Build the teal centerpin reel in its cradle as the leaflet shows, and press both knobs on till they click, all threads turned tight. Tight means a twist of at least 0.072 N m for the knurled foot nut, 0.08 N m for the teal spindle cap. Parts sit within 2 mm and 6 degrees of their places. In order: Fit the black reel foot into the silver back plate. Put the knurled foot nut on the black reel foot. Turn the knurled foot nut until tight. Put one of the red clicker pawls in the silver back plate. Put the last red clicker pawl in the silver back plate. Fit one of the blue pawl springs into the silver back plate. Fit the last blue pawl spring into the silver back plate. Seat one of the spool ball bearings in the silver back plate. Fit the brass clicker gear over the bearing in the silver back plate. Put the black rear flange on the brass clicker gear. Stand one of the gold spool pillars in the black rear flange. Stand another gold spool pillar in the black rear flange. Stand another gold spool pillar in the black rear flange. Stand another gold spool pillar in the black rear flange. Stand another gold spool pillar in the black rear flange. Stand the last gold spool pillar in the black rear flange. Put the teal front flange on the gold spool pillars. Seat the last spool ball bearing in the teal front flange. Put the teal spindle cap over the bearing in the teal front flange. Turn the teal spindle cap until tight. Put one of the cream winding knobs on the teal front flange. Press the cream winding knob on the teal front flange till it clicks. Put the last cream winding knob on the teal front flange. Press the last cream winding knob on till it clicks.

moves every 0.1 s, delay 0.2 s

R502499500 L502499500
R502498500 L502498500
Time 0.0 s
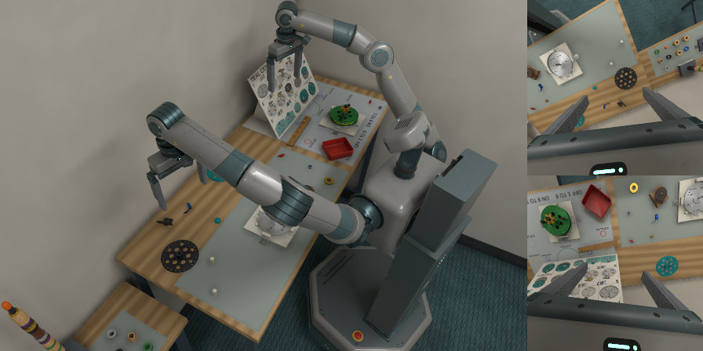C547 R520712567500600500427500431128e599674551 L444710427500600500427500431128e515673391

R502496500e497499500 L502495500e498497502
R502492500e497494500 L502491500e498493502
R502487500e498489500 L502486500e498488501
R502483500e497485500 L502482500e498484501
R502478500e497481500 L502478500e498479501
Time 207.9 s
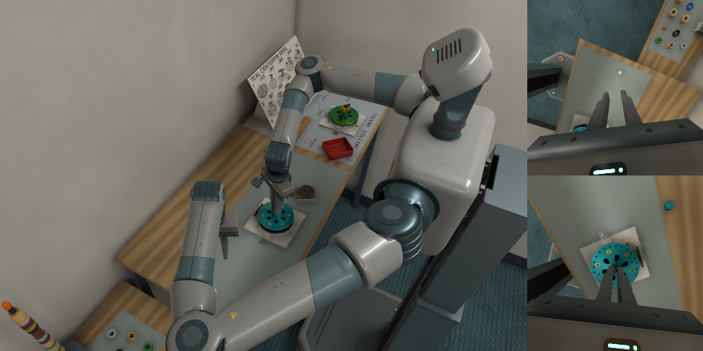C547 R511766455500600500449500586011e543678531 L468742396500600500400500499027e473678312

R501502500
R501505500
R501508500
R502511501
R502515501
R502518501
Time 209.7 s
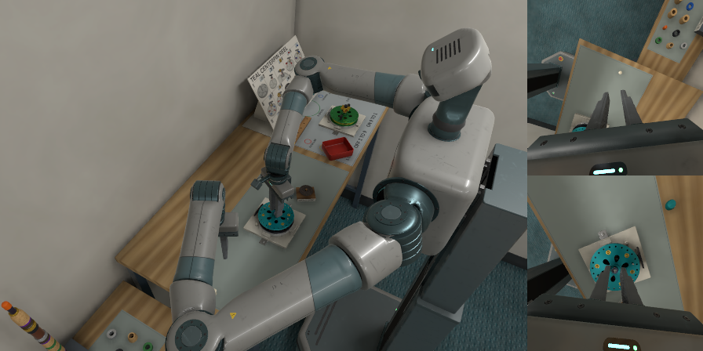C547 R511768455500600500449500586024e542679531 L468742396500600500400500499027e473678312

R483481501500485500500
R468484502500471500500
R456491502500458500500
R452497502500450500511
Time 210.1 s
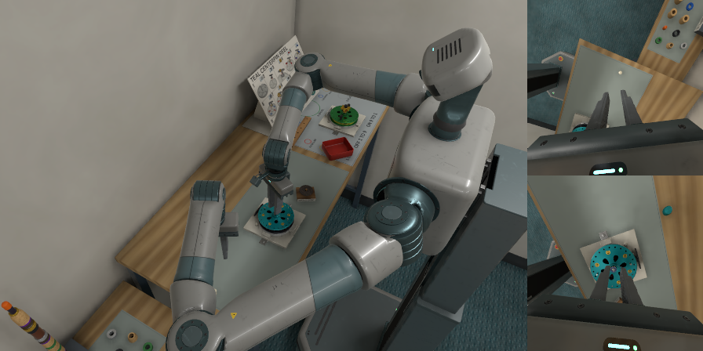C547 R508763455500600500443500582024e542676531 L468742396500600500400500499027e473678312

R453501502500446500500
R456504502500444500500
R458505503500444501500
R460506503500443501500
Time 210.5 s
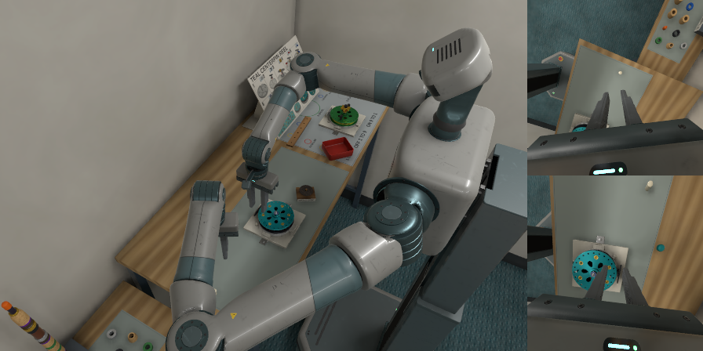C547 R494762455501600500410501543035e538673526 L468742396500600500400500499027e473678312

R460507503500443501500
R460507502500443501500
R458509502500444501500
R456511502500444501500
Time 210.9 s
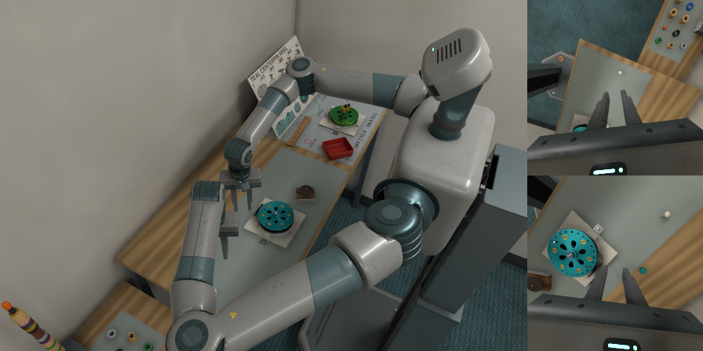C547 R480764456501600500401501483035e534673520 L468742396500600500400500499027e473678312

R455514502500446501500
R456517503500450501500
R465520503500462501500
R477521502500474501500
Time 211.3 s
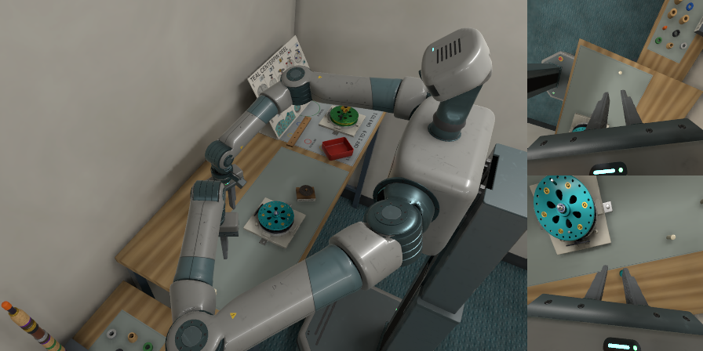C547 R466768457501600500428500431035e530676511 L468742396500600500400500499027e473678312

R489516501
hold
hold
hold
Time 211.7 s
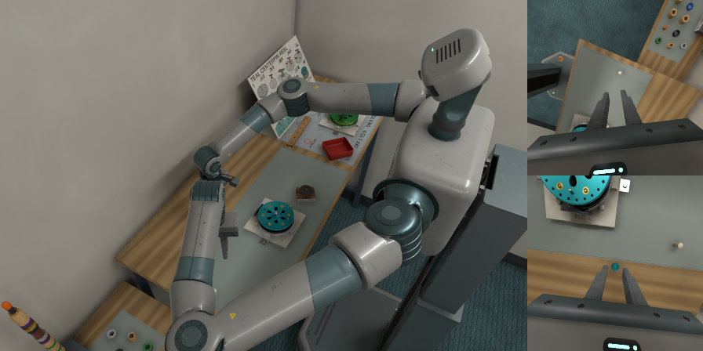C547 R459774457501600500450500414035e527681503 L468742396500600500400500499027e473678312

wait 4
R501498500
hold
hold
hold
R502504501
R502509501500499500500
R502516501
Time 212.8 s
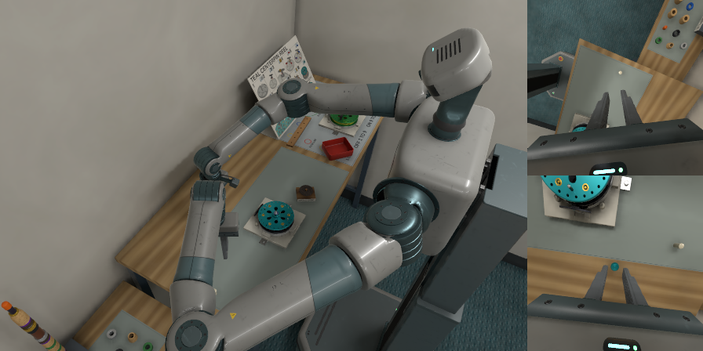C547 R458775457500600500450500413035e527681502 L468742396500600500400500499027e473678312

R501519501
R501520501501500500500
R502518500
hold
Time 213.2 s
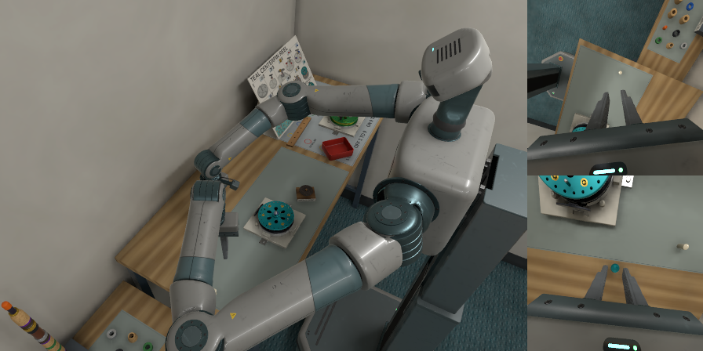C547 R458779458500600500451500413035e527684501 L468742396500600500400500499027e473678312

R502506500500500500465
hold
hold
hold
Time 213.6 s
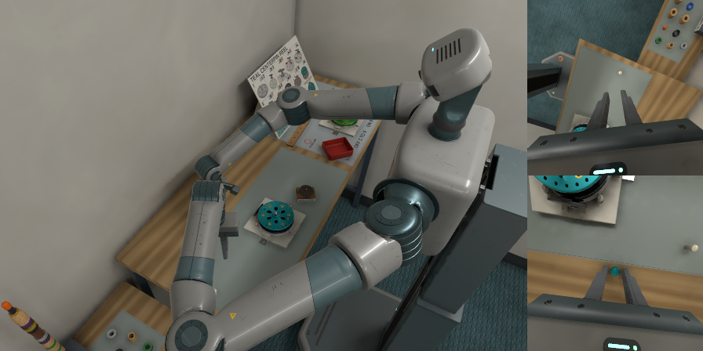C547 R458784457500600501451501413026e527687499 L468742396500600500400500499027e473678312

R502498500
R502490500
R504479500500499501500
R517465500500494501500
R536456499500487500500
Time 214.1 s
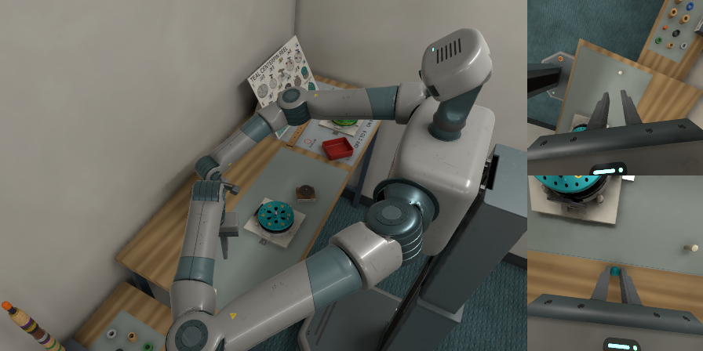C547 R458783457500600500451501413022e527687499 L468742396500600500400500499027e473678312

R558455498500477499500
R575460497500468499500
R586467497500460499500e520468547
R592473497500457499500
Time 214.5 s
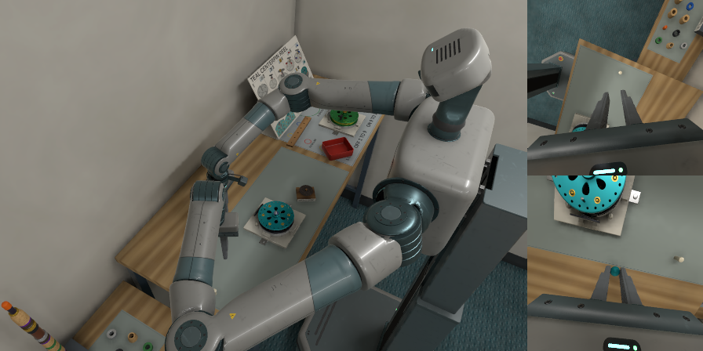C547 R466772457499600501461500408022e529678509 L468742396500600500400500499027e473678312

R593479497500459498500
R588485496500464498500
R569496497500474498500
R548506498500483498500
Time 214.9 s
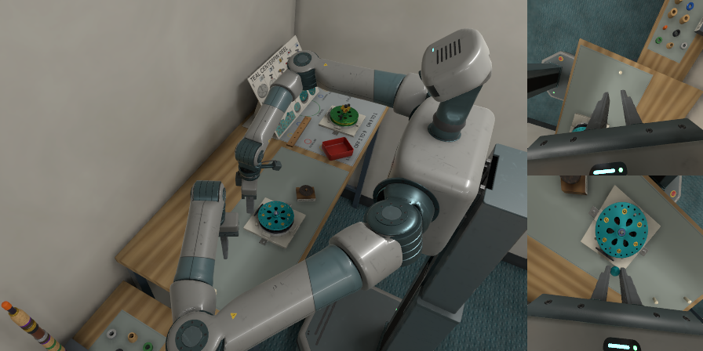C547 R492763456498600501503501400022e536669524 L468742396500600500400500499027e473678312

R527508499
R513506500
hold
hold
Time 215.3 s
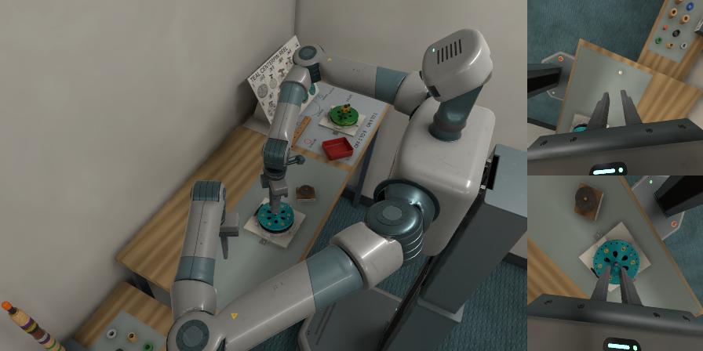C547 R510763455500600501526501403022e539668529 L468742396500600500400500499027e473678312

hold
hold
R502503500
R502506500
R502509500
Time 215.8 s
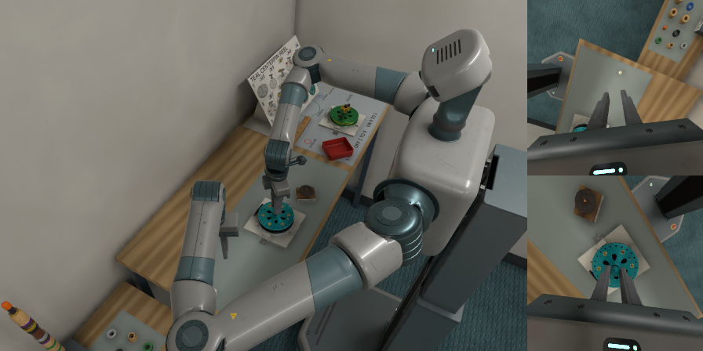C547 R511764455500600501527501404022e540668529 L468742396500600500400500499027e473678312

R501510500
R501507500
hold
hold
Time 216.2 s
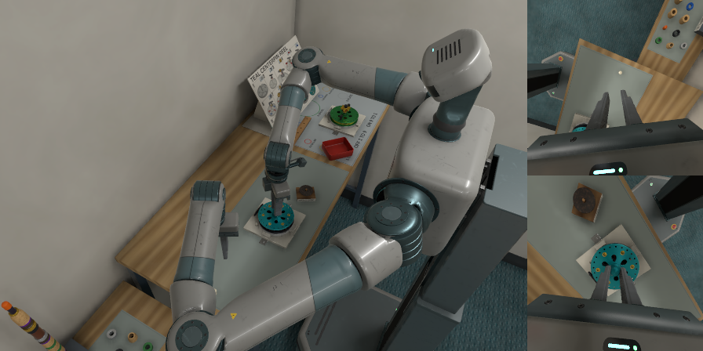C547 R511766455500600501527500404022e540670529 L468742396500600500400500499027e473678312

hold
R501502500500523500500
R501502500500547500500
R501502500500567501500
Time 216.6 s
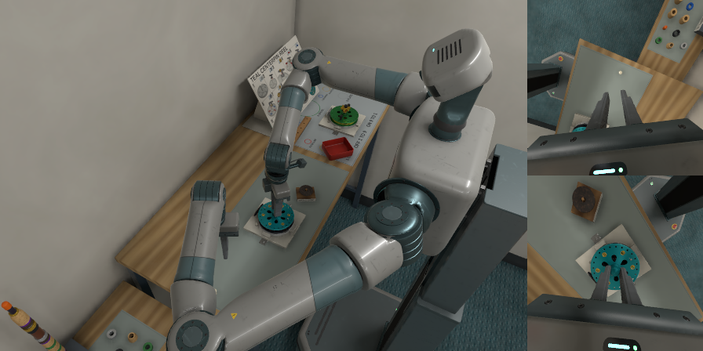C547 R511767455500600501527501404022e540670529 L468742396500600500400500499027e473678312

R501502501500576501500e505518503
R501502501500579501500
R501502501499580500500
R501501501499580500500
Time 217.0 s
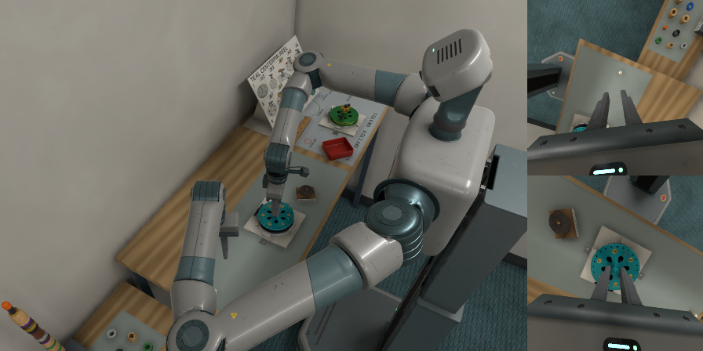C547 R511767455500600501470501404022e541674529 L468742396500600500400500499027e473678312

R501501501499580500500
R502501501500580500500
R502501501500581500500
R502501501500581500500e507521501
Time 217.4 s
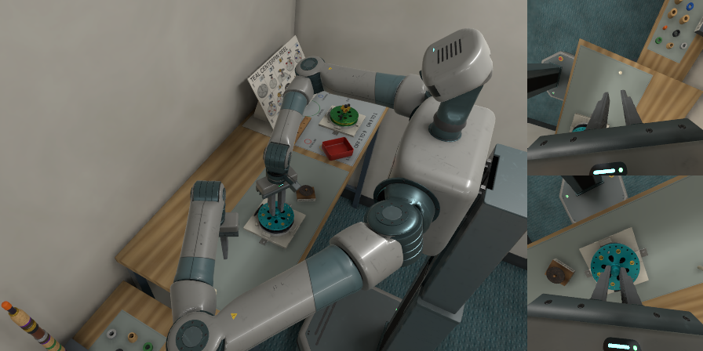C547 R511767455501600500409501459022e543680531 L468742396500600500400500499027e473678312

R502501501500581500500
R502501501500580500500
R502501501500580500500
R502501501500580500500
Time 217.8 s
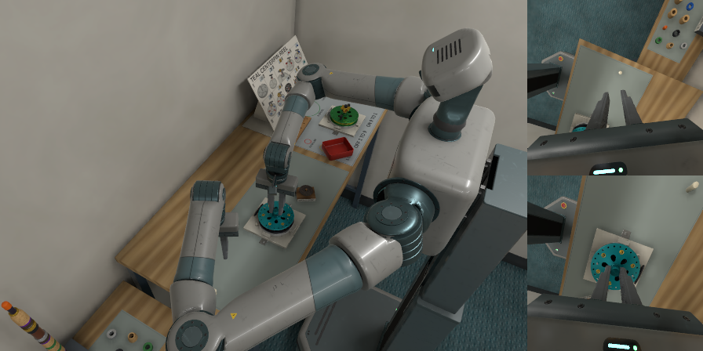C547 R511767455501600499409501542022e545687532 L468742396500600500400500499027e473678312

R502501501500581500500
R502501501500581500500
R502501500500581500500e508525496
R502501500500580500500
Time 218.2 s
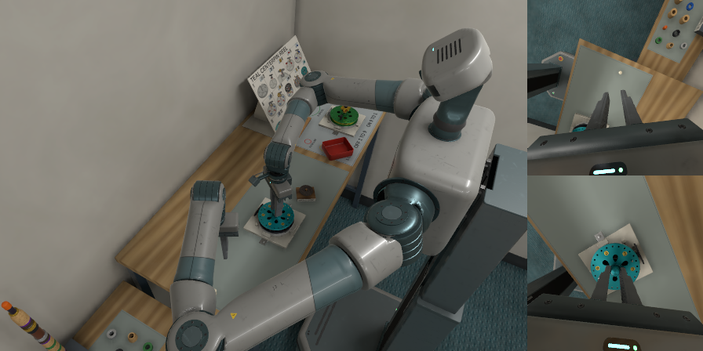C547 R511767455500600499472501596022e548694532 L468742396500600500400500499027e473678312

R502501500500580500500
R502501500500580500500
R502501500500577500500
R502501500500557500500
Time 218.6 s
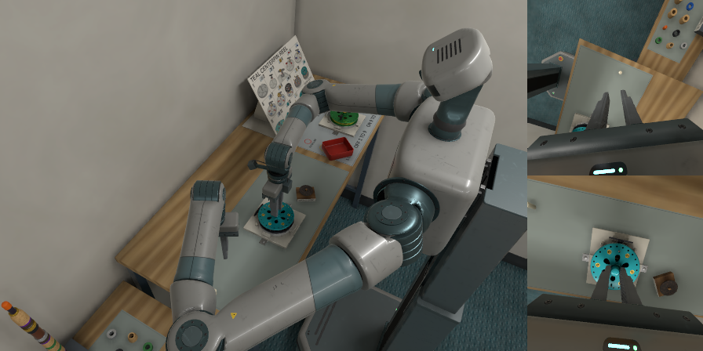C547 R511767455499600500554501584022e550702530 L468742396500600500400500499027e473678312

R502501500500530500510
R502501500500491500506
R502501500500459500500
R501499501500436500500
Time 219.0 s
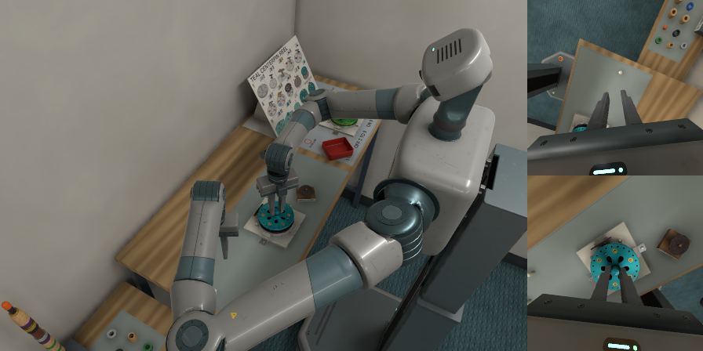C547 R511767455499600500594501533023e553709528 L468742396500600500400500499027e473678312

R501499501500426500500e490471508
R501498501500422500500
R502499501500420500500
R502499501500420500500
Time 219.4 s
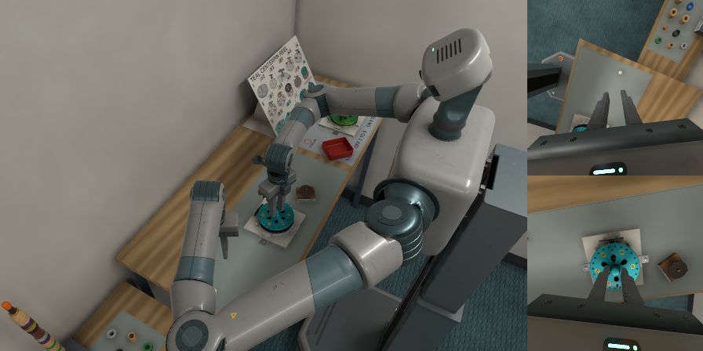C547 R511767455499600500565500576028e551704530 L468742396500600500400500499027e473678312

R502499501500419500500
R501499500500420500500
R501499500500419500500
R501499500500420500500
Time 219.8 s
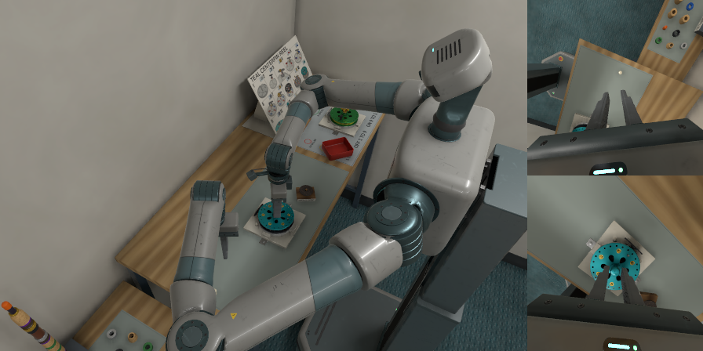C547 R511767455499600500485500599028e548695531 L468742396500600500400500499027e473678312

R501499500500420500500e491474499
R501499500500420500500
R501499501500419500500
R501499501500419500500
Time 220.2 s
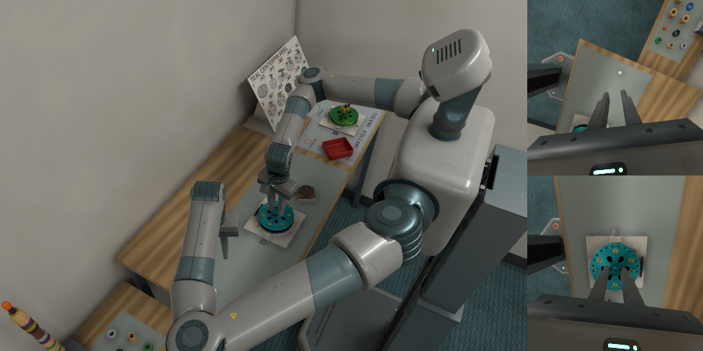C547 R511767455500600500415500553028e546688532 L468742396500600500400500499027e473678312

R501499501500419500500
R502499500500420500500
R501499500501420500500
R502499500501420500500
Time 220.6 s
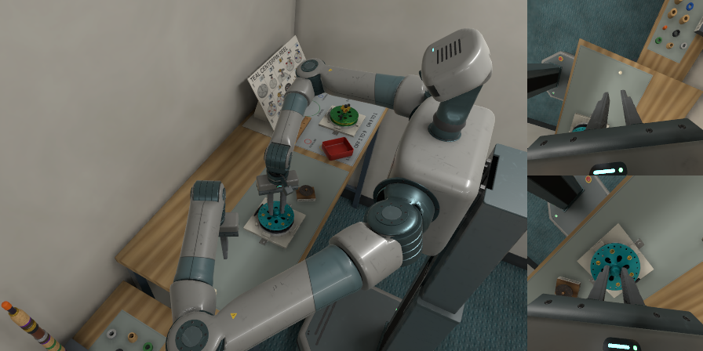C547 R511767455500600500405500469028e543681531 L468742396500600500400500499027e473678312

R502499500500419500500
R502499500500419500500e494479496
R501499501500420500500
R501499501500420500500
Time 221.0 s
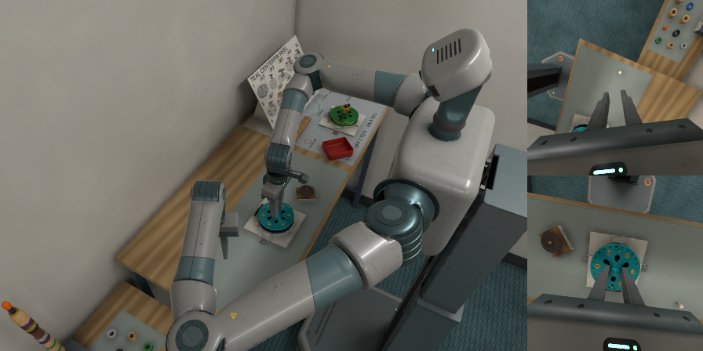C547 R511767455500600500461500408028e541675530 L468742396500600500400500499027e473678312

R501499501500424500500
R502499500500443500500
hold
hold
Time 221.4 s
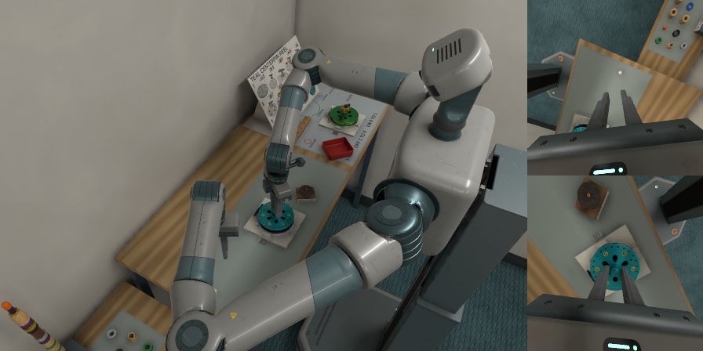C547 R511767455500600500544500410028e540669529 L468742396500600500400500499027e473678312

hold
hold
hold
R501499500500524500472 L499505505
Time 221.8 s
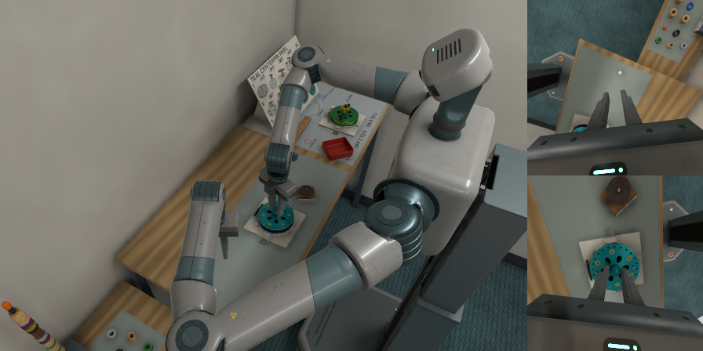C547 R511767455500600500568500427028e539668528 L468742396500600500400500499027e473678312

R501499500500548500500 L496512510
R501499501500568500500 L491524521
R502500500500576500500e504517503 L486534531
R501500501500579500500 L481545539
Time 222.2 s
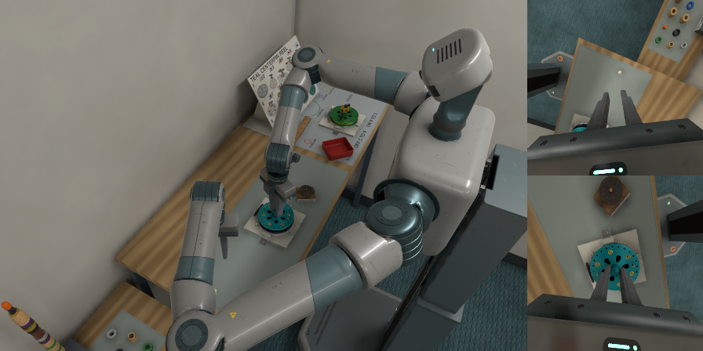C547 R511767455500600500553500415022e539669528 L467743397500600500400500499027e472678313

R501500501500580500500 L478552543
R501500501500580500500 L481557539
R501500501500580500500 L485557531501501501500e496528534
R502500500500580500500 L491549519
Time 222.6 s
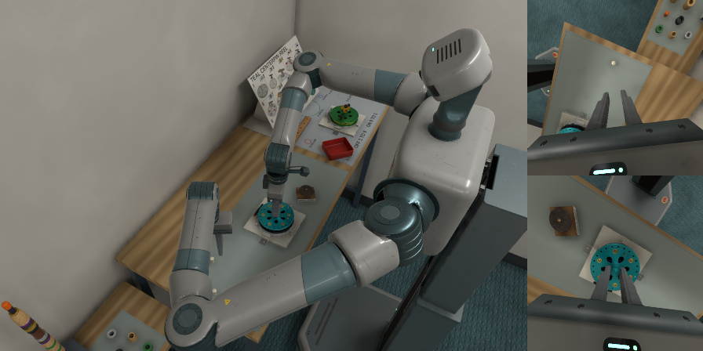C547 R511767455500600500474500403022e541674530 L462756408501600499400501499027e469686324

R502500500500581500500e506519503 L496537510
R502500500500581500500 L499522504
R502500500500581500500
R502500500500580500500
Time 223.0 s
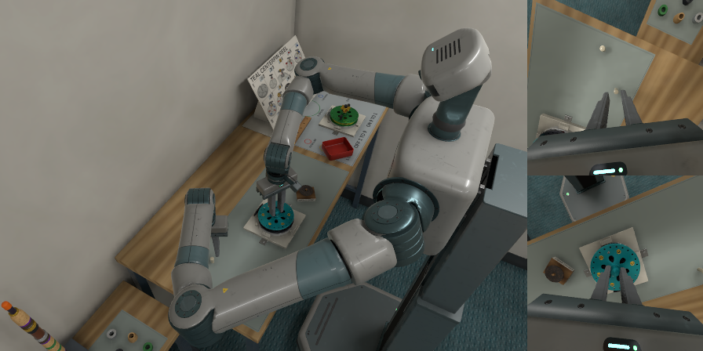C547 R511767455500600500410500457022e543680531 L458772415501600500400501499027e468693332

R502500500500580500500
R502500500500580500500
R502500500500581500500
R502500500500581500500
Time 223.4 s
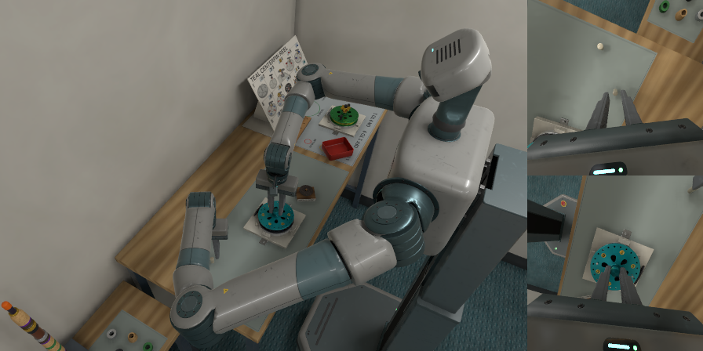C547 R511767455500600500409500541022e545687531 L457775416500600500400500500027e469695332

R502500500500581500500e508523499
R502500500500580500500
R502500500500580500500
R502500500500580500500
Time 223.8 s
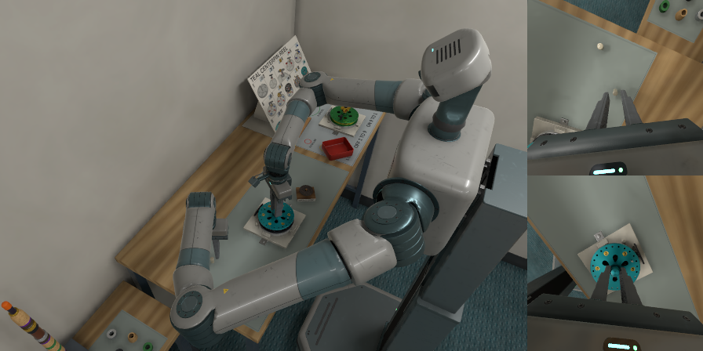C547 R511767455500600500472500596022e547694531 L457775416500600500400500500027e469695332

R502500500500581500500
R502500500500581500500
R502500500500577500500
R502500500500556500500
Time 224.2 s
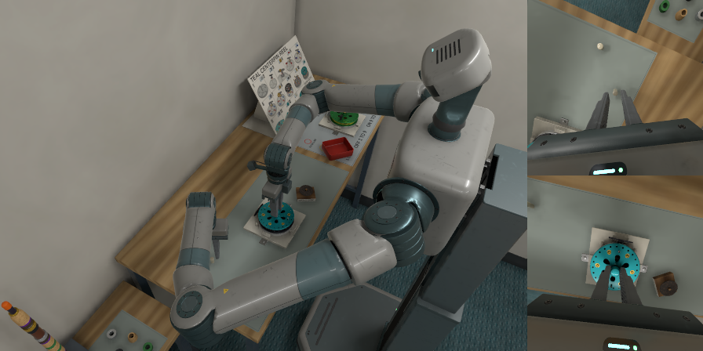C547 R511767455500600500554500584022e550702530 L457775416500600500400500500027e469695332

R502500500500529500510
R502500500500490500506
R501499500500458500500e494482505
R501499500500436500500
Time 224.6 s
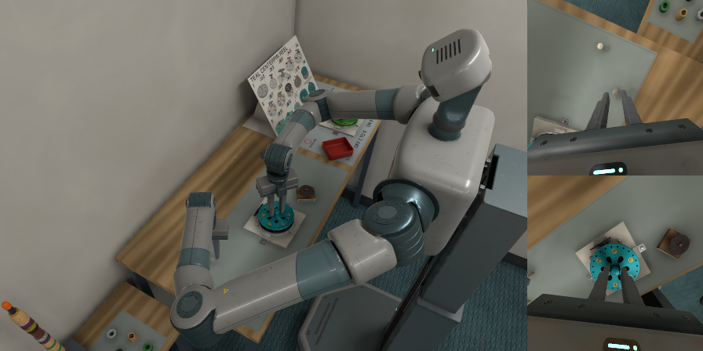C547 R511768455500600500595500532032e553709528 L457775416500600500400500500027e469695332

R501499500500425500500
R501499500500421500500
R501499501500420500500
R501499501500420500500
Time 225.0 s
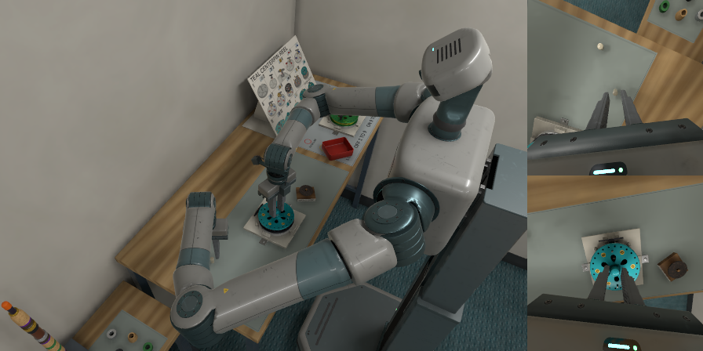C547 R511768455500600500565500576028e551703529 L457775416500600500400500500027e469695332

R502499500500420500500
R501499500499420500500e491473502
R501499500500420500500
R501499501500420500500
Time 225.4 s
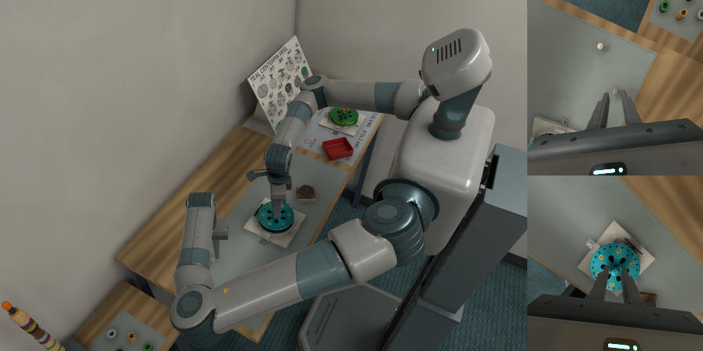C547 R511768455500600501485499599028e548696531 L457775416500600500400500500027e469695332

R502499501500419500500
R502498500500419500500
R502499500500419499500
R501499500500420500500
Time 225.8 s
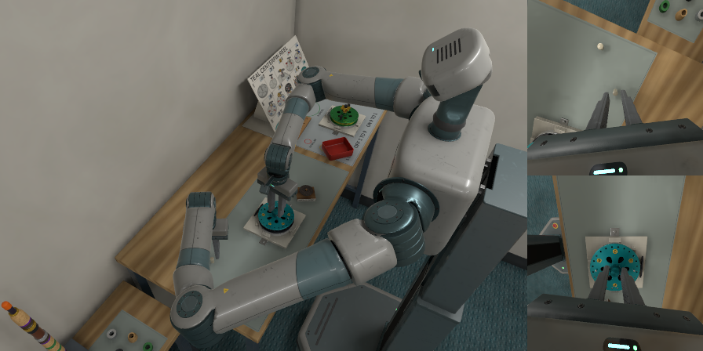C547 R511768455500600500415499553028e545687531 L457775416500600500400500500027e469695332

R501499501500420500500
R502499501500420500500
R501499501500420500500e493479496
R501499500500420500500
